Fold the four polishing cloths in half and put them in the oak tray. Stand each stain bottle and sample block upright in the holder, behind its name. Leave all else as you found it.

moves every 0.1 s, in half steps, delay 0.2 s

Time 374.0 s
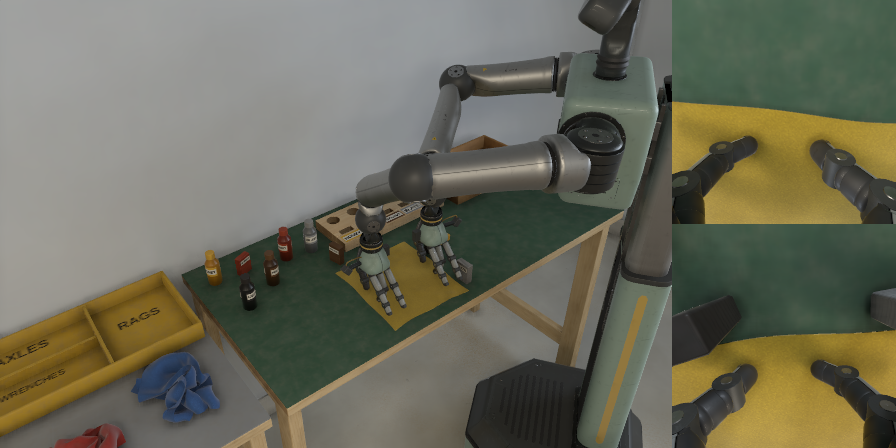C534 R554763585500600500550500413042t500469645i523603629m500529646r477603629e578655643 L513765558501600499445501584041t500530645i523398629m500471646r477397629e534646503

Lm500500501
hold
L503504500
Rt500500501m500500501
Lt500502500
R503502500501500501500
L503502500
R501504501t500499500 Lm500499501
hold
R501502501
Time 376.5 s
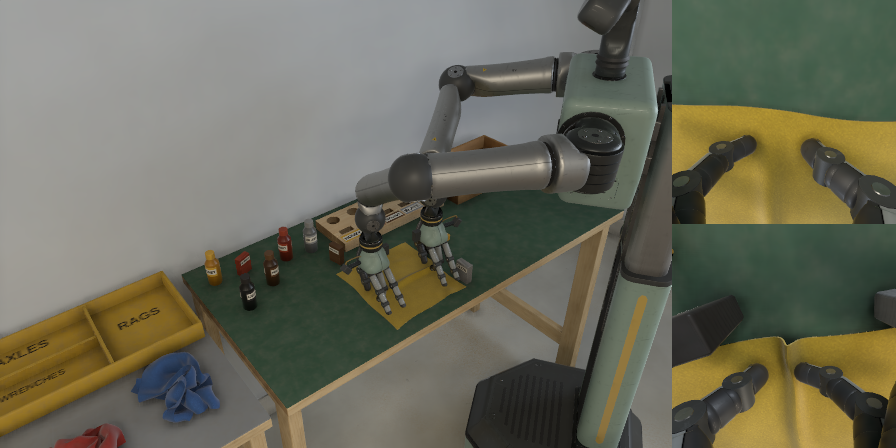C534 R553764585499600501550501413017t500480643i523595636m500514643r477598633e578655643 L513764558501600500445501584035t500523646i523398629m500470647r477397629e534646503

Rt500505500i500497502m500496500r500493505 L504504499t500494500m500501500
R503502500t500505500 Lt500494500
Rt500505499i500498501m500496499r500495503
R504504499t500506499i500498501 Lt500493499
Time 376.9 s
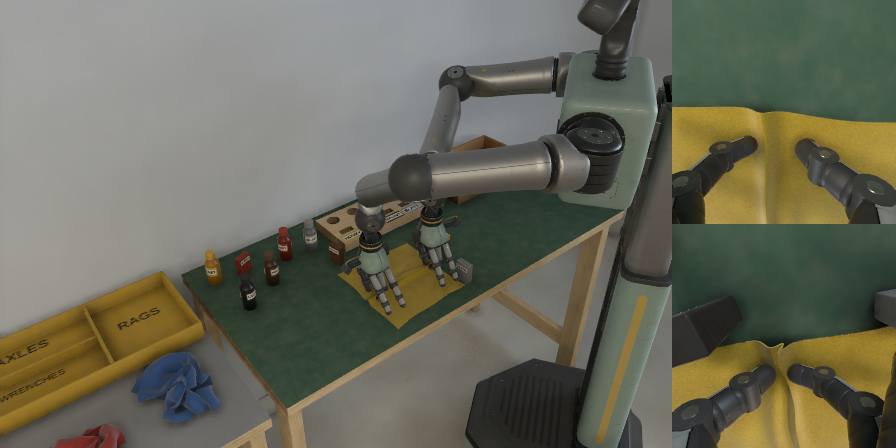C534 R553764585499600501550501413008t500485643i523590639m500510643r477590639e578655643 L513764558500600500445500584030t500518645i523398629m500471647r477397629e534646503

Ri500497502m500497499 Lt500493499
Ri500496502r500497501 Lt500493499
Rm500497500r500497501 Lt500493500
Rt500506499i500498501r500497502
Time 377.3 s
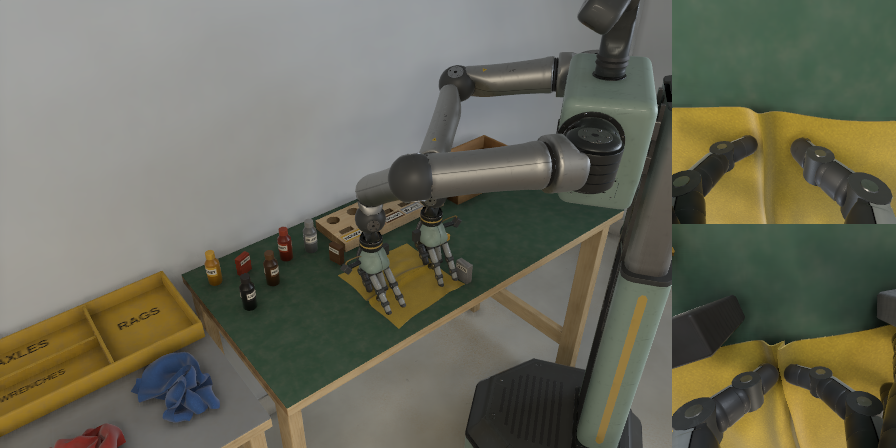C534 R553764585499600501550502413004t500486643i523587641m500508643r477586642e578655643 L513764558500600500445500584025t500514646i523398629m500471647r477397629e534646503

R504502496i500497501r500495502 Lt500493499
Rm500496499r500496502 Lt500492499
Rt500507498i500497501r500498501 Lt500492499m500499500
Ri500496502m500495498r500498501 Lt500493499
R504504499 Lt500496498m500505499
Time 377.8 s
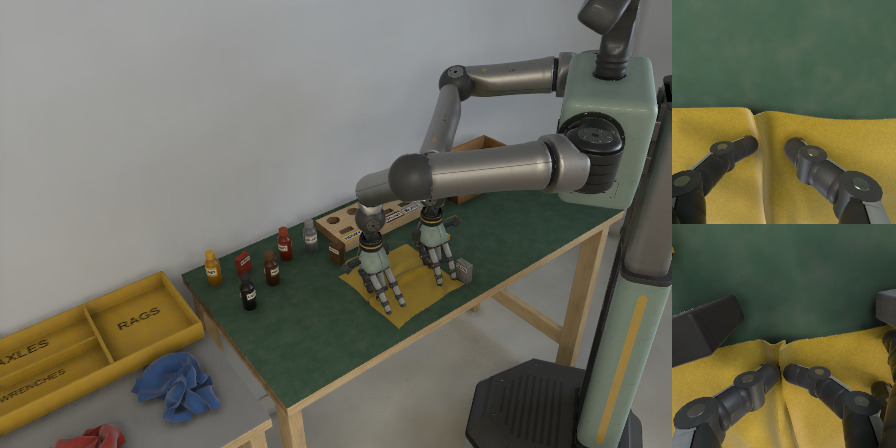C534 R553764585499600501550502413002t500487643i523582643m500507643r477579645e578655643 L513764559500600500445500584020t500509646i523398629m500471647r477397629e534646503

Rr500499500 L506504494t500493497i500503503m500511498r500502502
Rr500499500 Lt500491495i500506505m500515496r500506505
Ri500499500 Lt500491496i500506505m500513497r500508506
Lt500493497i500506505r500507506
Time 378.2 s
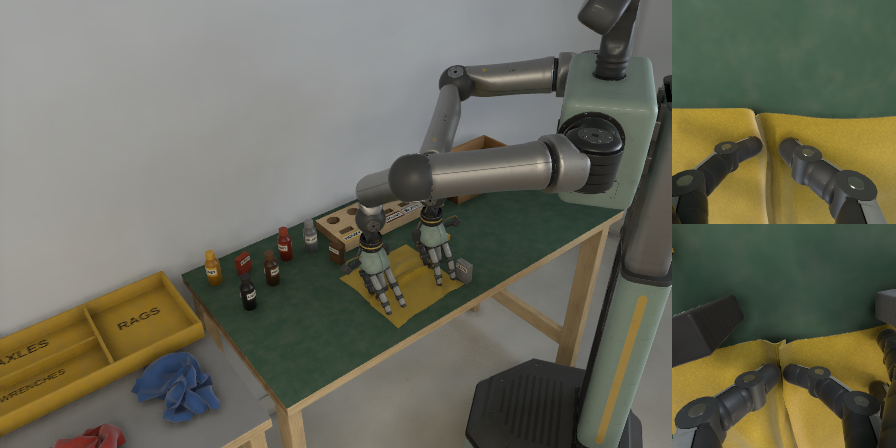C534 R553764585499600501550501413002t500488643i523579645m500507643r477578645e578655643 L513765558501600500445501584009t500504644i523399630m500477646r477398630e534646503

Li500506505m500508498r500506505
Lt500494498i500507505r500507505
Li500507505
R504502499
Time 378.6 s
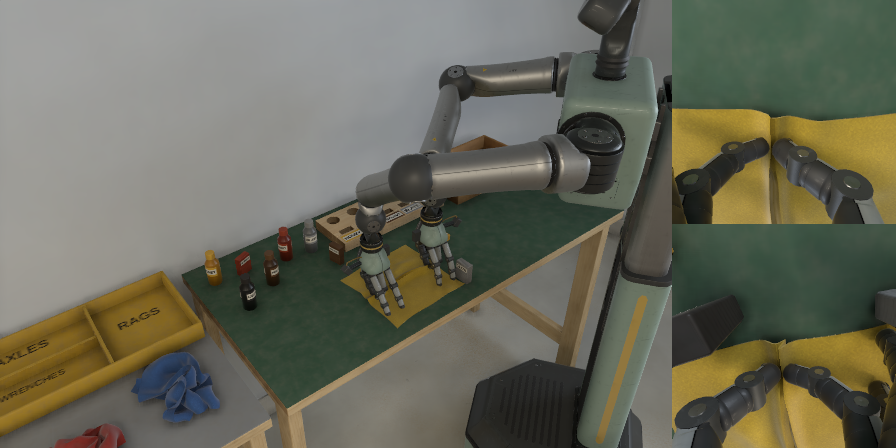C534 R553764585499600501550501413002t500488643i523578645m500507643r477577645e578655643 L513765558501600499445501584002t500500643i523406636m500481645r477406637e534646503

R503500497 L500496500i500505503m500509498r500504502
R503496497497498500500 L500492500i500503502r500504502
R504490499 L501488501499498501500t500494498r500505502
R503484500499498499500 L503482503i500502501m500509497r500505502
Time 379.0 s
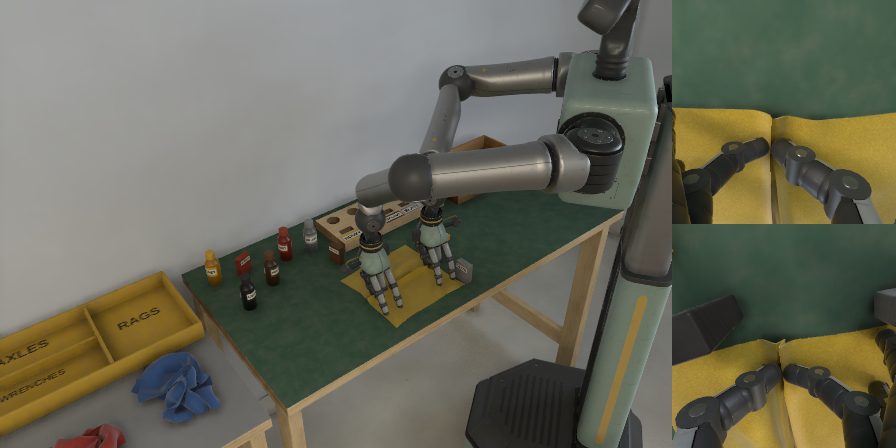C534 R553763585499600501550501414000t500489643i523578645m500507643r477577645e578655643 L513764558501600499445501584001t500499643i523413641m500481645r477413641e534646503

R503480500497498497500 L504478501i500501500r500505502
R503478500 L503476500499498499500m500510497r500505502
R501476499497498500500 L501476501t500495497i500502501
R500474500497498500500t500505498 L501474504499498499500i500504502
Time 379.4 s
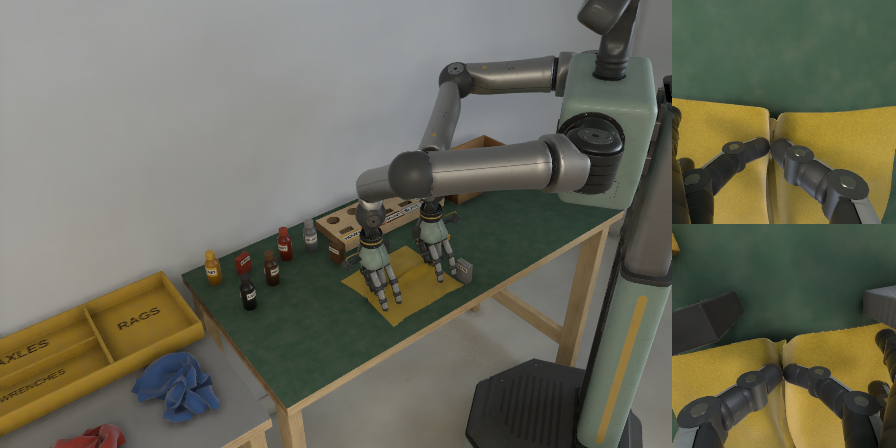C534 R554760585501600499552499414000t500490643i523578645m500507643r477577645e578654644 L513761558501600498444502583000t500498643i523415642m500481646r477419644e534644503

R501476501497498497500 L503476503
R501478499m500494498 L503478503497498500500
R501480499499498499500 L503480500i500503501
R503486500 L501484501
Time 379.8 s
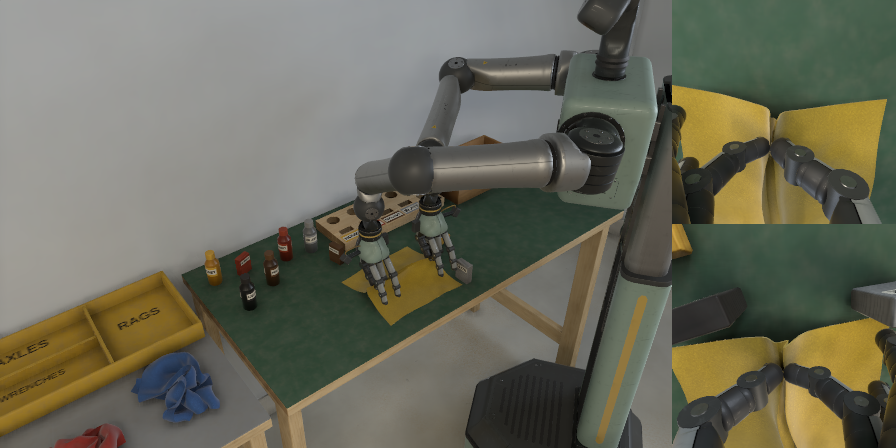C534 R553755584502600497553496415000t500490643i523578645m500507644r477577645e578651646 L513756558502600498443503582000t500499643i523418644m500481646r477422645e534642503

R501494501 Li500503501
R501498501
hold
hold
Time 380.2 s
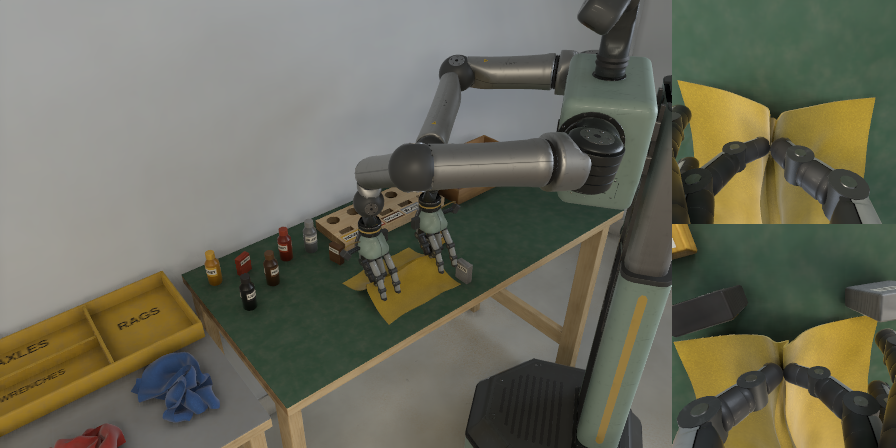C534 R553753584502600497553496416000t500490643i523578645m500507644r477577645e578649647 L513753558502600497443504582000t500499643i523422645m500481646r477422645e534640503

hold
hold
L506498500
hold
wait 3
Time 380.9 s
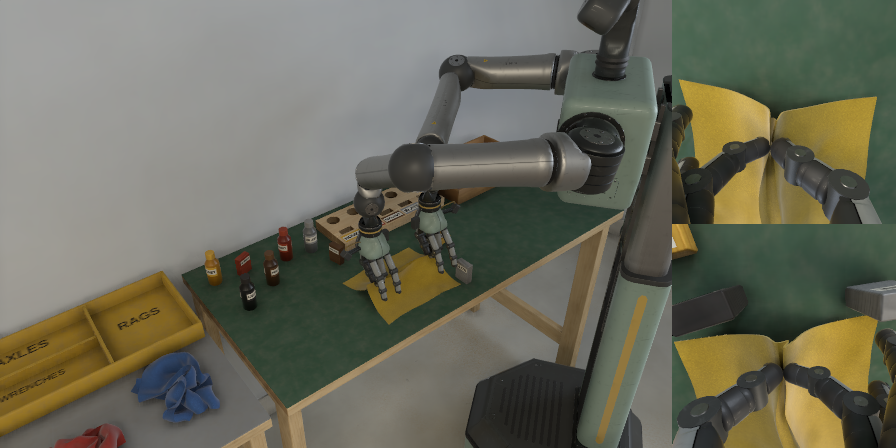C534 R553753584502600497553496416000t500490643i523578645m500507644r477577645e578649647 L513753558502600497443504582000t500499643i523422645m500481646r477422645e534640503

R503494500 L503494500
R503488500 L503490500
R503482503 L501482501
R503476503 L501474501
R503468500 L503468500
R503464500 L504466501
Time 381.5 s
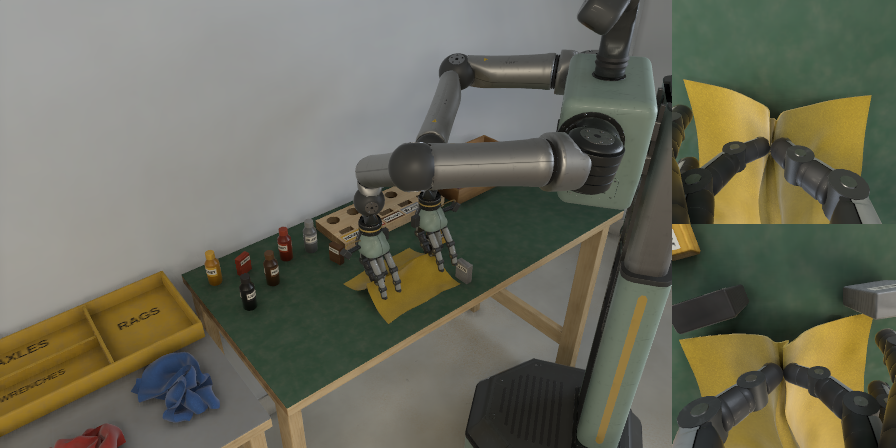C534 R553751584502600497553496415000t500490643i523578645m500507644r477577645e578648647 L513752558502600497443504582000t500499643i523422645m500481646r477422645e534639502

R501464501 L504464501
R503464500 L501462501
R501462501 L501462501
R501464501 L503462500
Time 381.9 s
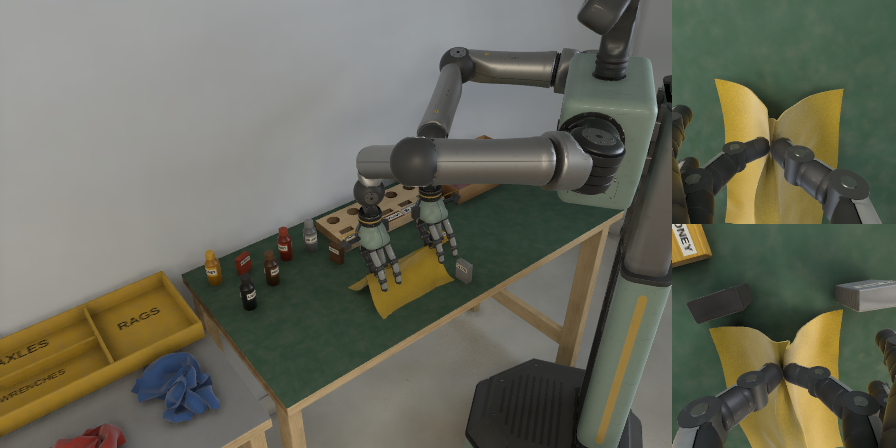C534 R553744584502600497553496415000t500490643i523578645m500507644r477577645e579644648 L513745558501600497443503582000t500499643i523422645m500481646r477422645e535635500

R503462500e503472503 L503462500
R503462500e504460501 L501462501
R503462503e506454497 L504462501e504478501
R503464503500498500500e506462500 L504464501e504478501
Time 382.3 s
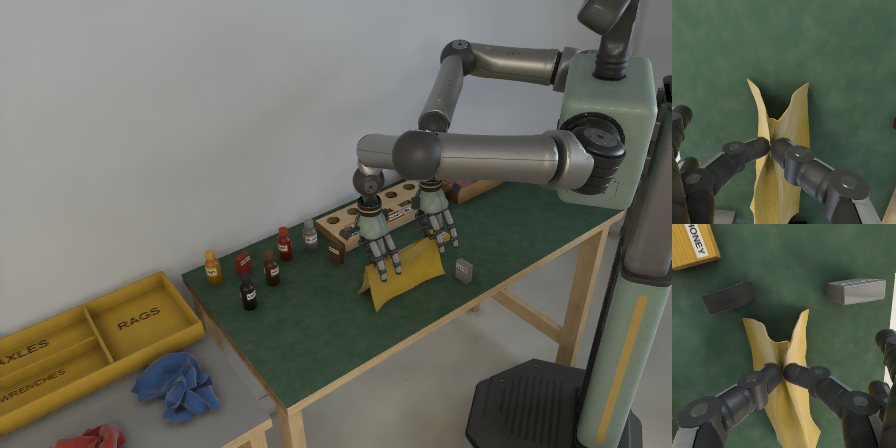C534 R553736584502600497553496416000t500490643i523578645m500507644r477577645e579639649 L513737558501600497443503582000t500499643i523422645m500481646r477422645e536631499

R501462501e504472501 L501462501e504480501
R503462500499500499500e506478503 L501462501
R501462501t500505499 L503464500
R503464503 L503464500
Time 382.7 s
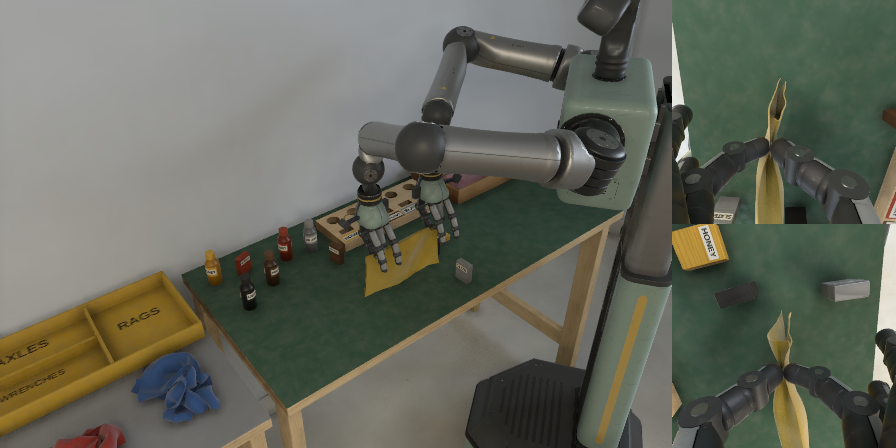C534 R553728584502600497554496416000t500490643i523578645m500507644r477577645e580630649 L513729558501600497443503582000t500499643i523422645m500481646r477422645e537626498

R501464501 L503462500
R503466500t500506498m500492497e507468496 L503464503
R503470500e509462494 L503470503
R503474500e507470493 L504476501
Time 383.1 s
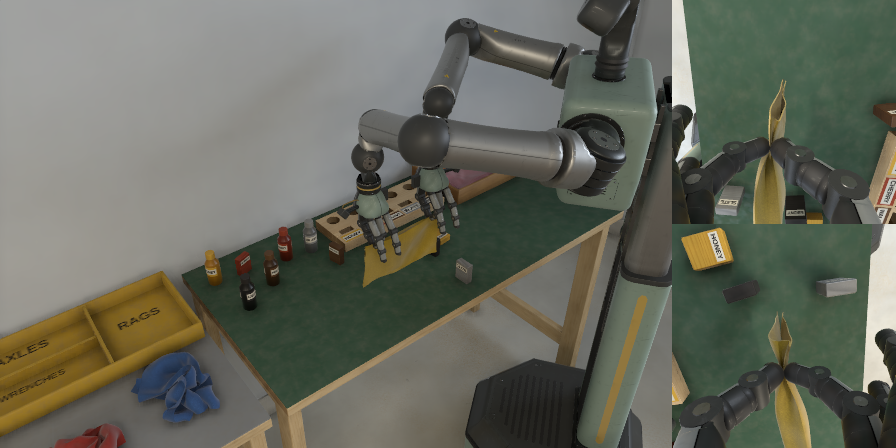C534 R553720584503600496554495416000t500491644i523578645m500508644r477577645e582626650 L513721558502600497443504582000t500499643i523422645m500481646r477422645e539622496

R504484501e504484499 L503482500
R501488501 L501488501
Rt500506498 L501494501
hold
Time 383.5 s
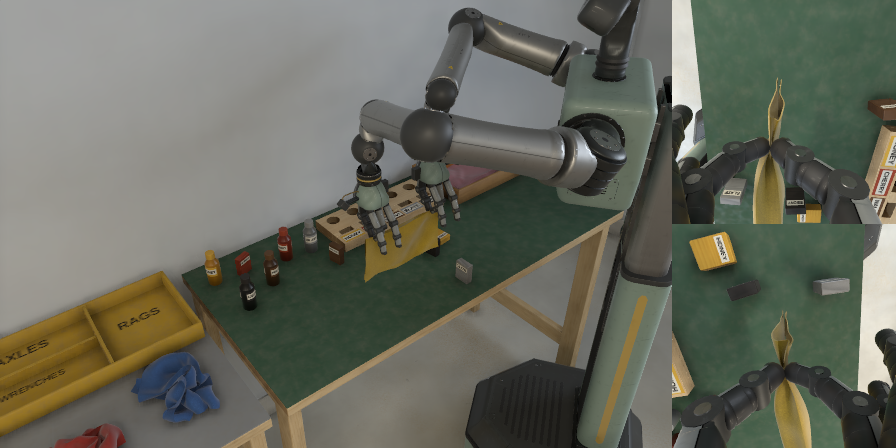C534 R553715584502600496554496416000t500491644i523578645m500508645r477577645e584619649 L513716558502600497443504582000t500499643i523422645m500481646r477422645e539619496

Rm500491496
hold
Rm500490496
hold
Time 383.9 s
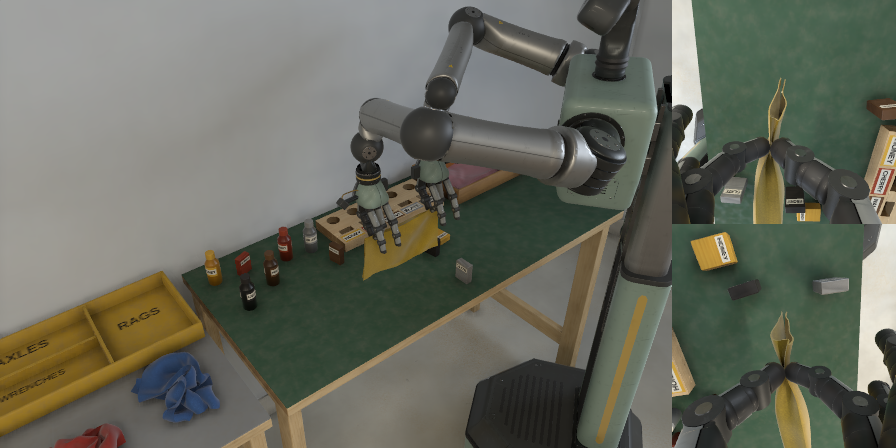C534 R553714584503600496554495416000t500492644i523578645m500508645r477577645e584618649 L513715558502600497443504582000t500499643i523422645m500481646r477422645e539619496

hold
hold
Rt500506498
hold
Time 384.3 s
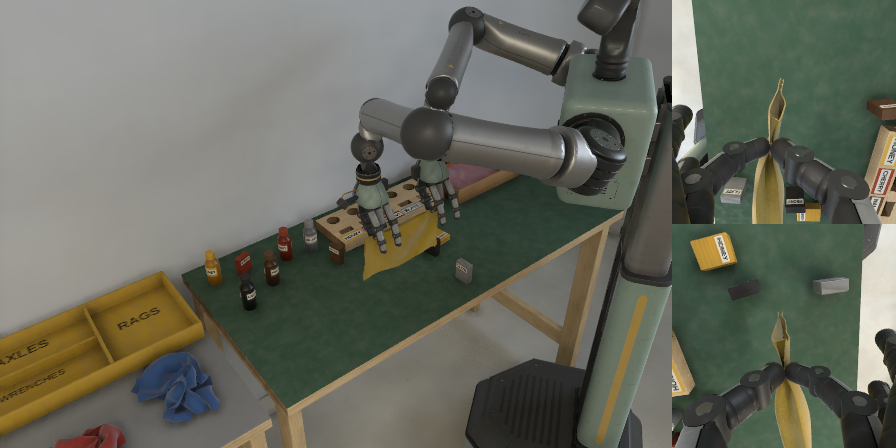C534 R553714584503600496554495416000t500492644i523578645m500508645r477577645e584618649 L513715558502600497443504582000t500499643i523422645m500481646r477422645e539619496

hold
Rt500507497m500490496
hold
B500500498
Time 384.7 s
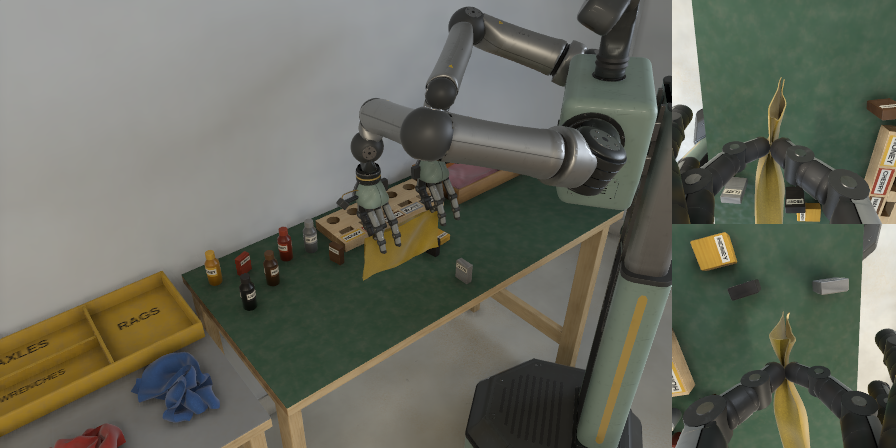C534 R553714584503600496554495416000t500492644i523578645m500508645r477577645e584618649 L513715558502600497443504582000t500499643i523422645m500481646r477422645e539619496

B500500490
Rm500489495 B500500478
B500500466
R504498504 B500500455
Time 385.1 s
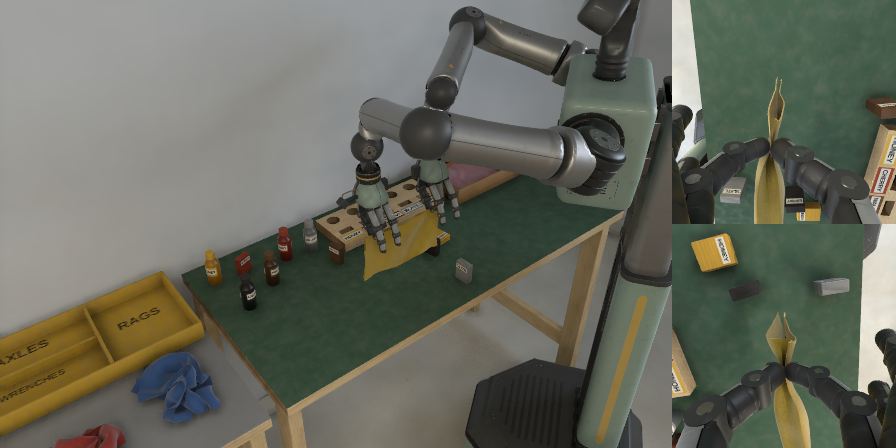C534 R553714585503600496553496415000t500492644i523578645m500508646r477577645e585618650 L513715560502600497444504582000t500499643i523422645m500481646r477422645e539619498

B500500445
B500500437
B500500432
B500500426
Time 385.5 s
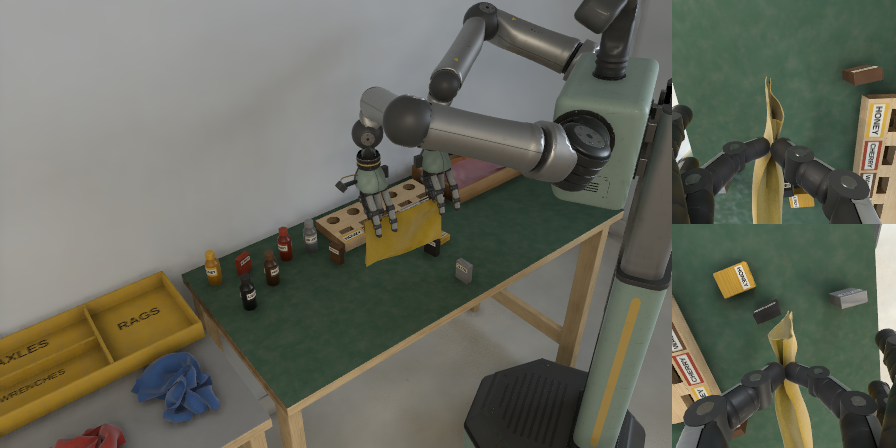C534 R558714599502600496541495409000t500492644i523578645m500507645r477577645e597618659 L514715579501600497455504589000t500499643i523422645m500481646r477422645e531619514

B500500423
Rm500492497 B500500422
B500500503
Rm500491496
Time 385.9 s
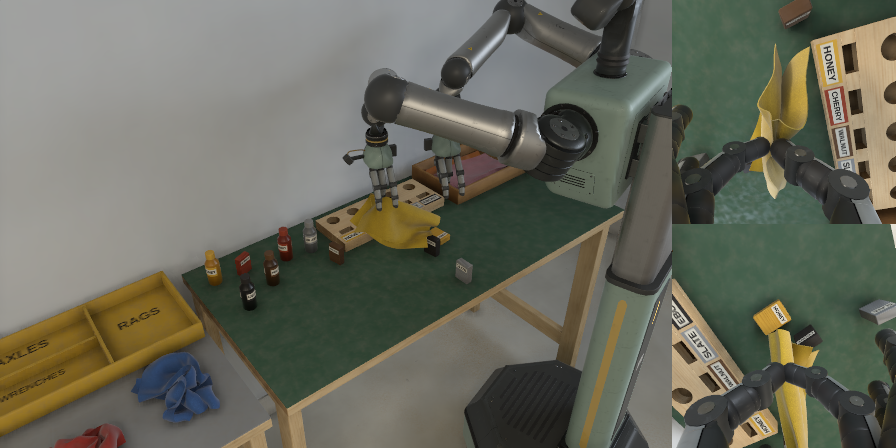C534 R568714620501600496520495402000t500493644i523578645m500506645r477577645e620618670 L521715610500600496476504597000t500499643i523422645m500481646r477422645e524619543

hold
hold
hold
hold
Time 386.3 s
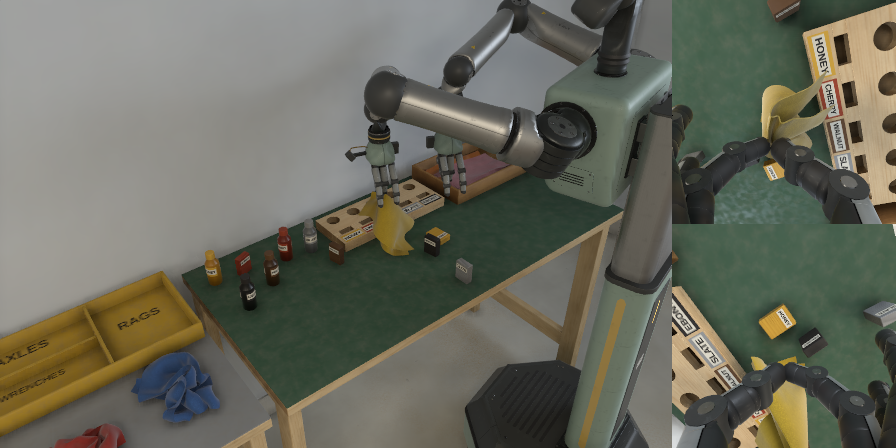C534 R568714619501600496521496402000t500493644i523578645m500506645r477577645e619618669 L521715609500600497475503597000t500499643i523422645m500481646r477422645e524619542

Rm500492496
Rt500505497
hold
Rt500504497
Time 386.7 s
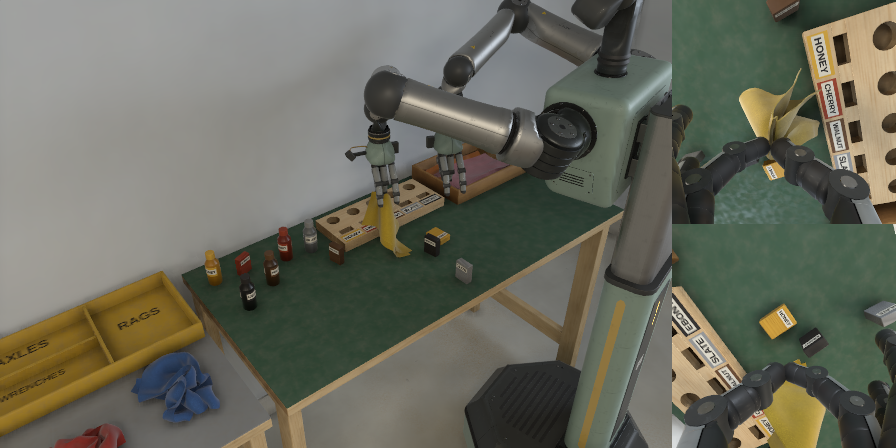C534 R569714620501600495520495402000t500493644i523578645m500506645r477577645e620618670 L522715610500600496475504597000t500499643i523422645m500481646r477422645e524619542

Rm500493496
hold
Rt500504498m500494497
hold
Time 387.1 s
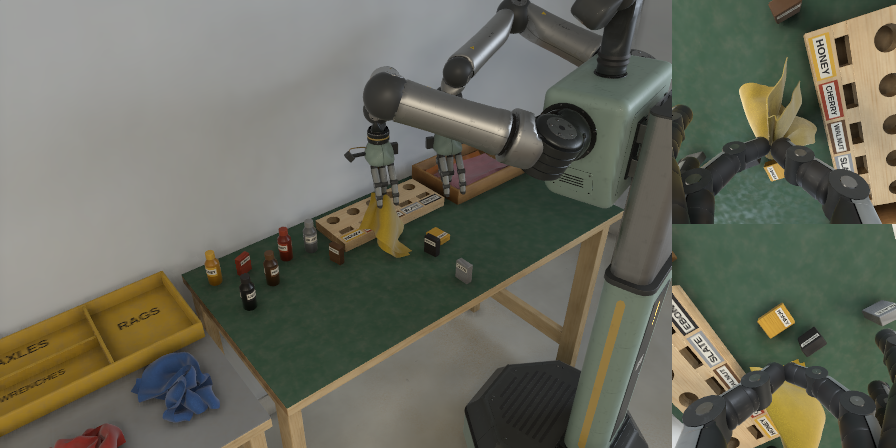C534 R568714619501600496520496402000t500492643i523578645m500506645r477577645e619618669 L521715609500600496475504597000t500499643i523422645m500481646r477422645e524619542

hold
hold
Rt500499500i500497501m500501501r500498501
Rt500492502i500510495m500508503r500510495
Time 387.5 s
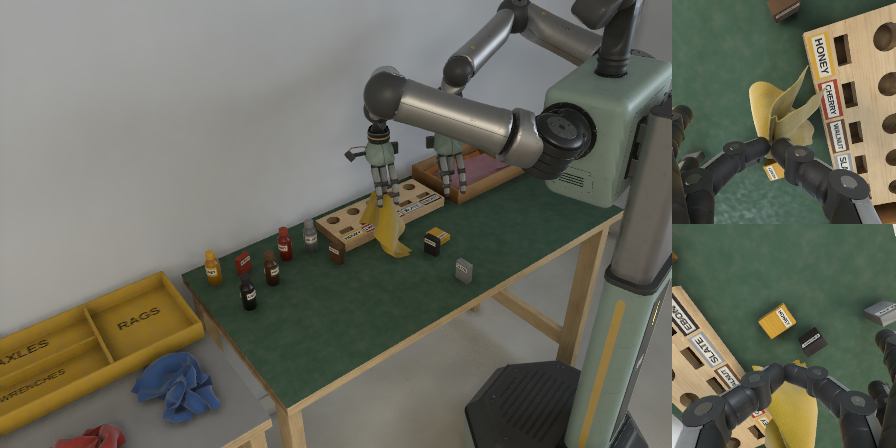C534 R568714620501600496520495402000t500492643i523578645m500506644r477577645e619618669 L521715610500600496475504597000t500499643i523422645m500481646r477422645e524619542

Rt500496501i500525484m500504502r500525484
Rt500499501m500501501r500524484
Rt500501501
Rm500497500
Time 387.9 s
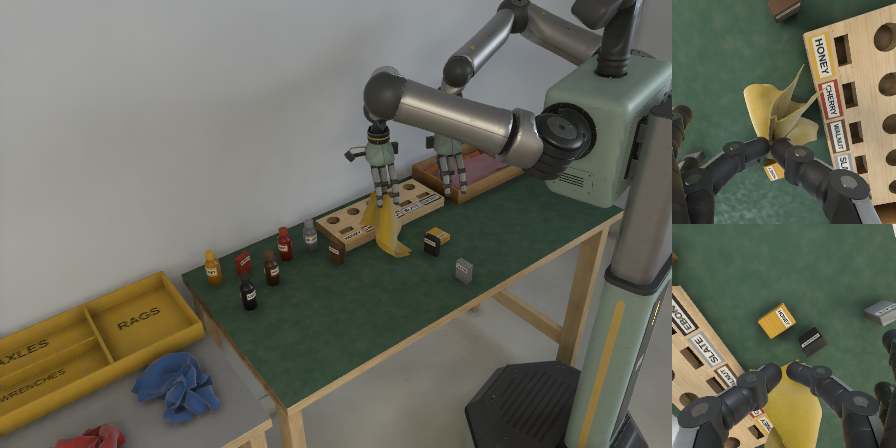C534 R568714619501600496520495402005t500488644i523587640m500511646r477587641e619618669 L521715609500600496475504597000t500499643i523422645m500481646r477422645e524619542

Rt500502500m500497500
Rt500503500m500496500
Rt500504500
Rt500499500m500499500
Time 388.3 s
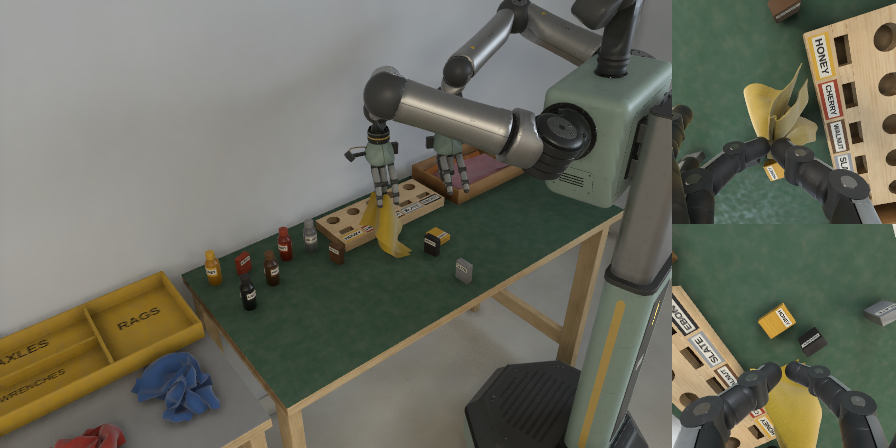C534 R568714619501600496520495402002t500489645i523602629m500508647r477602629e619618669 L521715609500600496475504597000t500499643i523422645m500481646r477422645e524619542

Rt500503498i500499501m500494497r500499502
Rt500507497i500496504m500488495r500496503
Rt500509497i500494505m500487494r500494505
Rt500505499i500494505m500494498r500494505
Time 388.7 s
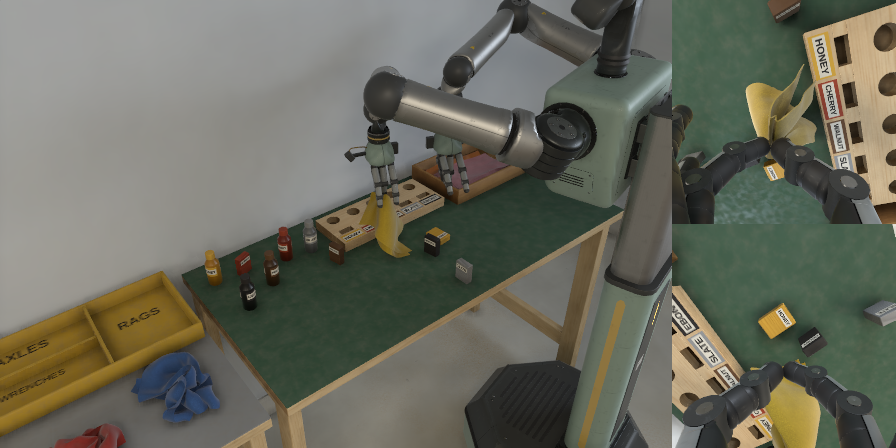C534 R568714620501600496520495402000t500491645i523602629m500506647r477602629e619618669 L521715609500600496475504597000t500499643i523422645m500481646r477422645e524619542

Rt500502499i500494505m500497498r500494505
Ri500493505r500494505
Ri500496503m500496498r500493505
Ri500499500r500496502
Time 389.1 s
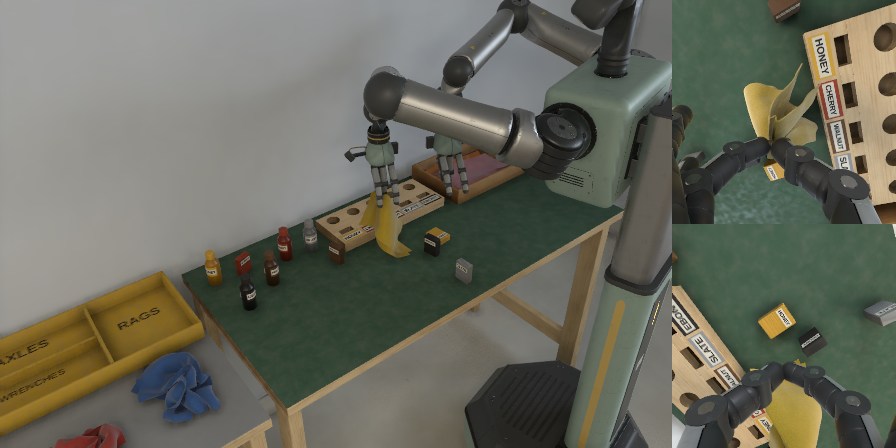C534 R568714620501600496520495402000t500492645i523596635m500505647r477596635e619618669 L521715609500600496475504597000t500499643i523422645m500481646r477422645e524619542

Ri500500499r500499500
Rt500502499i500499500r500500499
Ri500499501r500501500
hold
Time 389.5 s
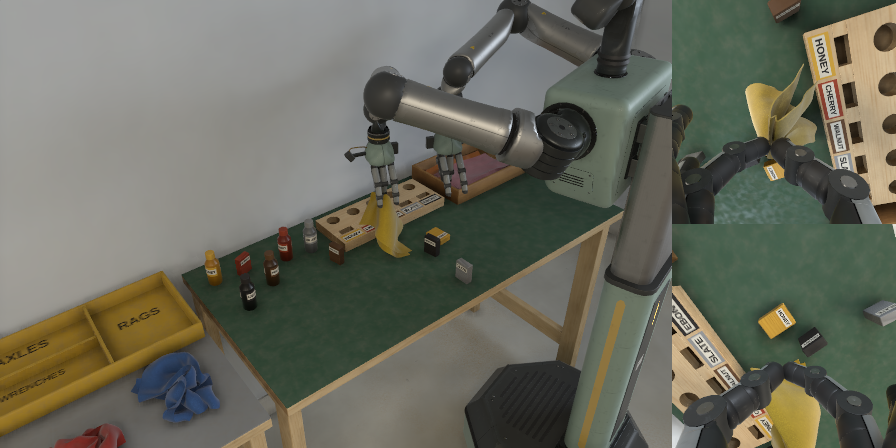C534 R568714620501600496520495402000t500491644i523592637m500506646r477590639e619618669 L521715609500600496475504597000t500499643i523422645m500481646r477422645e524619542

hold
hold
Rr500500499
hold
Rr500500499
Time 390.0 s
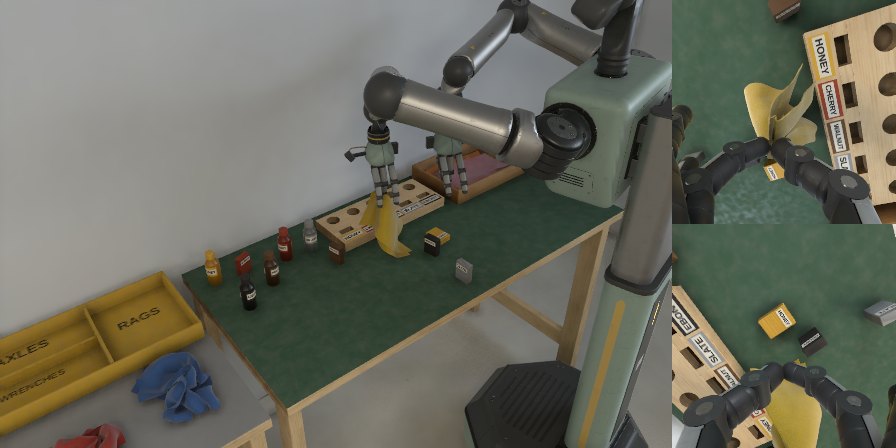C534 R568714620501600496520495402000t500491644i523591638m500506646r477591638e619618669 L521715609500600496475504597000t500499643i523422645m500481646r477422645e524619542

hold
hold
R501498501499500501500t500501499m500497499r500501500 L503496500
R503500503499498504500t500492501i500503497m500507501r500503498 Le504490507
R503500503497496506500t500477501i500509493m500523501r500509494 L504492499
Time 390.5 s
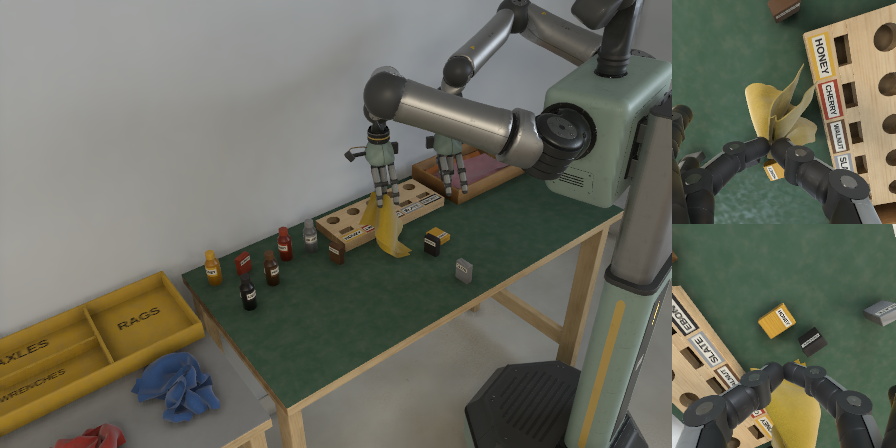C534 R568714620501600495520495402000t500491644i523591638m500506646r477590638e619618669 L521715609500600496475504597000t500499643i523422645m500481646r477422645e524619542

R503500506497494508500t500470500i500511491m500532500r500511492 L504490499e507484504
R501500507496494510500t500475500i500508494m500527500 L504488499
R500500508494494511500i500505496 L504486499
R500502508494492511500 L503486497
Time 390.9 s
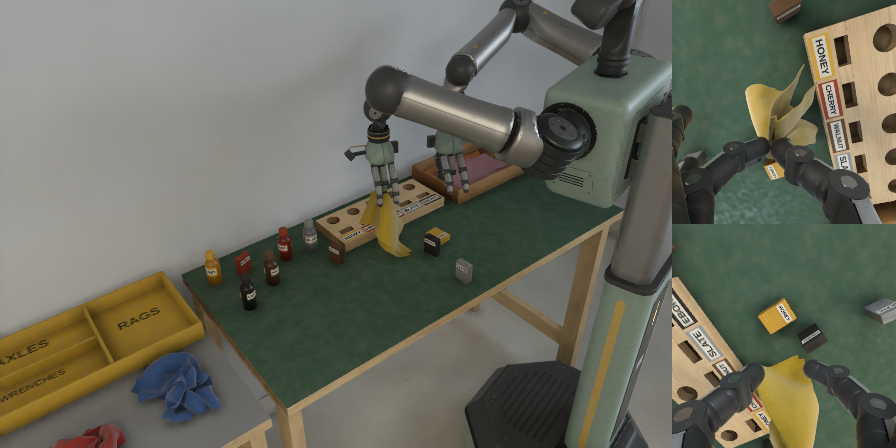C534 R568715620496600493524494403041t500470646i523599632m500529647r477601631e621619672 L521714609500600496475504597000t500499643i523422645m500481646r477422645e525616542

R500502508494492511500m500502500 L503488497
R500502508494494514500t500499500m500500499 L504488499
R498500510494494514500m500499500 L504488499
R501500510494492511500 L506488497
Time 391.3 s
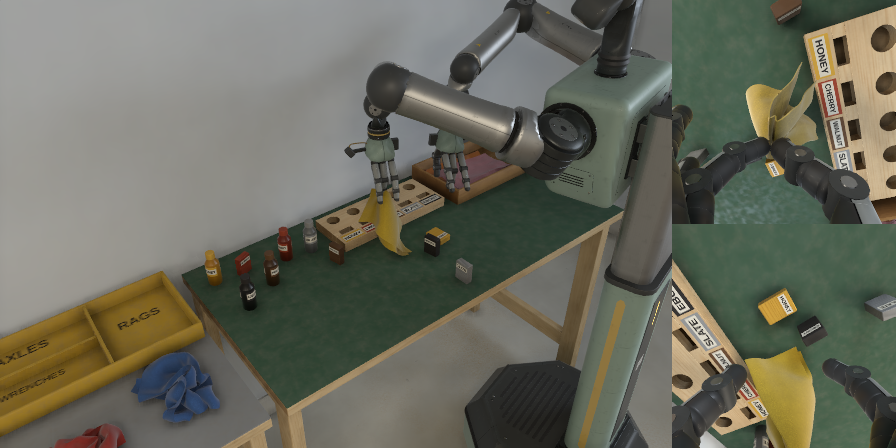C534 R567715622488599489530493405061t500460645i523603629m500539647r477603629e626621677 L521712609500600496475504597000t500499643i523422645m500481646r477422645e526615541

R500502508494492511500 L504486496
R500502508494492511500 L503486497
R500502508494492511500 L503488497
R500502508496492513500 L504488499
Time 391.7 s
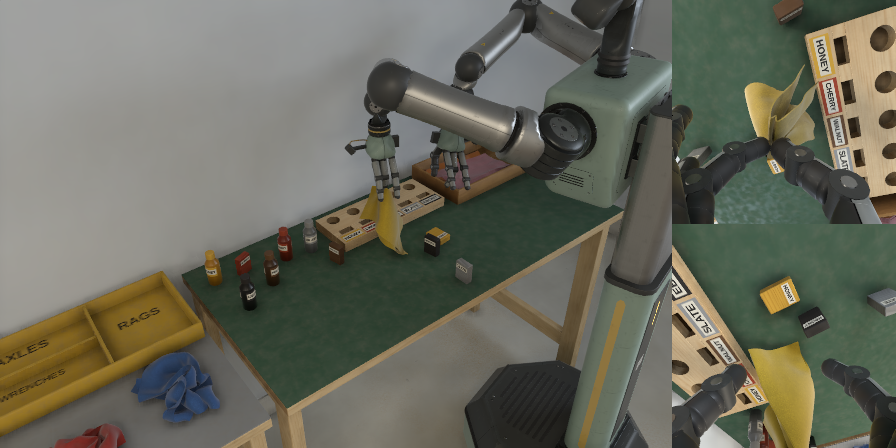C534 R566716624480597483536491407060t500460645i523603629m500538647r477603629e631623683 L522709608500600496475504597000t500499643i523422645m500481646r477422645e526614540

R500502508496494513500 L504488499
R500502508493494513500 L504488496
R500502508493492513500 L504488496
R500502508496492513500 L504488496
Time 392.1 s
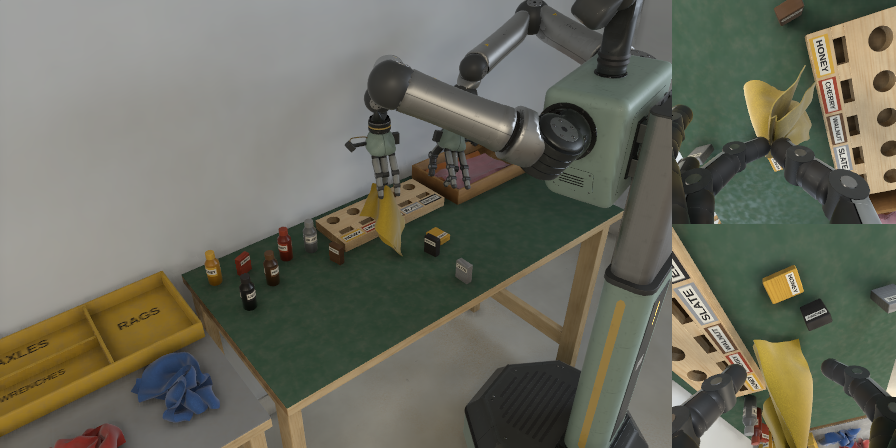C534 R565717626473594478542491410060t500460645i523603629m500538647r477603629e637626688 L522707608500600496475504597000t500499643i523422645m500481646r477422645e526613540

R500502508494492511500 L504488496
R498502510494492511500 L503488494e506488503
R498502510496494513500 L503488494e508482503
R500502508494494514500 L504488496e508484503
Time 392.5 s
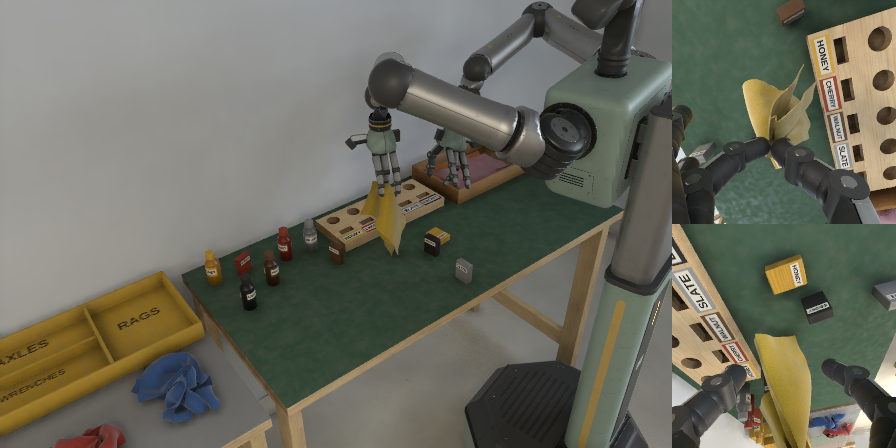C534 R564717628467590472549491413060t500460645i523603629m500538647r477603629e643630692 L522705607500600496475504597000t500499643i523422645m500481646r477422645e527612539

R499502507493492513500 L504488496e507486504
R499502507494492511500 L504488496
R500502508494492511500 L504488496
R500504508494492511500 L503490494
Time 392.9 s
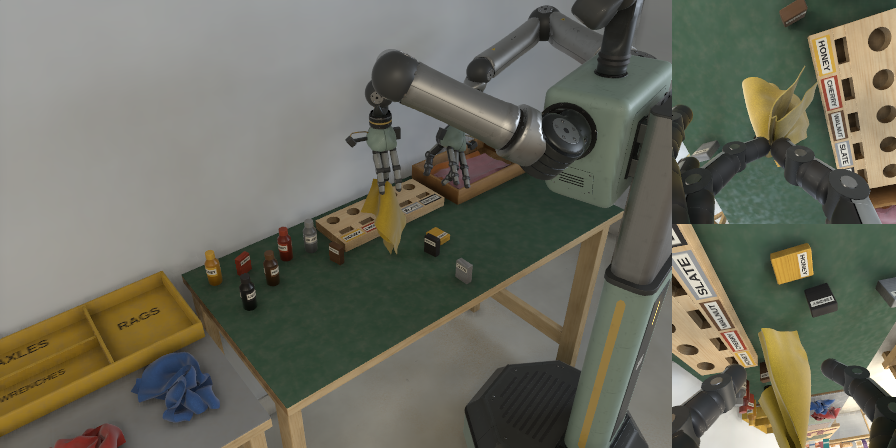C534 R563718629460585466554492416060t500460645i523603629m500538647r477603629e649634696 L522702606500600496475504597000t500499643i523422645m500481646r477422645e528608538

R497502508494492511500 L503488494
R499502507493492513500 L503488494
R500502508494494514500 L504488496
R498504510496494513500 L506488494
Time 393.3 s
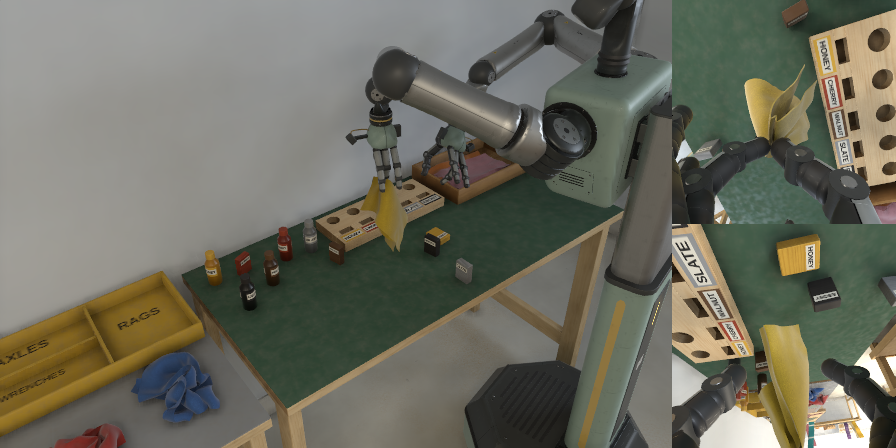C534 R562719631455580460560493420060t500460645i523603629m500538647r477603629e654638699 L523700605500600496475504597000t500499643i523422645m500481646r477422645e529606537

R499502507494492511500 L506488494
R499502507494492511500 L503488494
R497502508494492511500 L503488494
R497502508496494513500 L503490494
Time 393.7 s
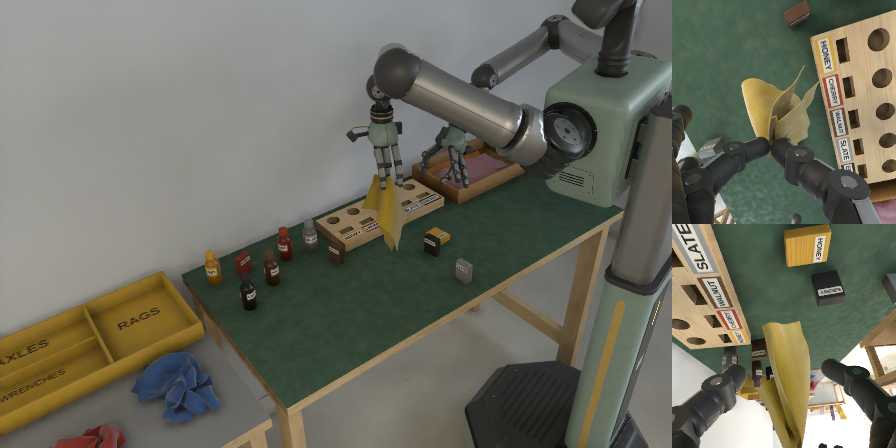C534 R562719633451574454565496424060t500460645i523603629m500538647r477603629e660642701 L523698604500600496475504597000t500499643i523422645m500481646r477422645e529605536

R499504507496494513500 L503490494
R499502507496494510500 L504490496
R500500506496494507500 L504490496
R501500501497496506500
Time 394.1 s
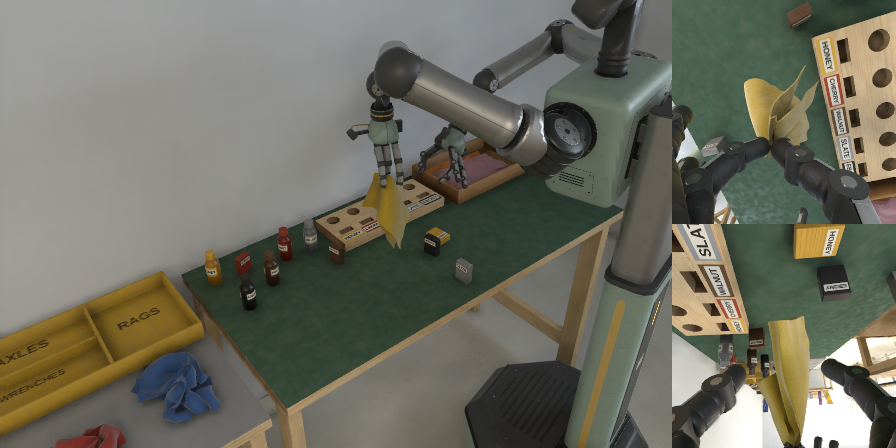C534 R561720635447567448569499428060t500460645i523603629m500538647r477603629e664646702 L523696604500600496475504597000t500499643i523422645m500481646r477422645e529605534

R501500501499498504500 L503496497
hold
L501498499
hold
